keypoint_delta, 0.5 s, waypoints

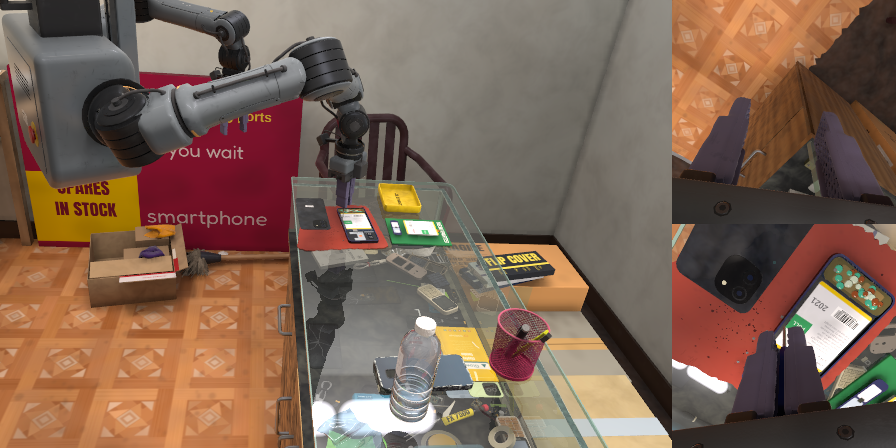R 84 691 1316, 1 100 0, 55 0 83, 9. L -235 662 1649, 0 100 0, 83 0 56, 50. Base. Camera 1723, 5 50 87, 100 -9 0

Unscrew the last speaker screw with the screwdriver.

R499500509497501520504501480 B500500500
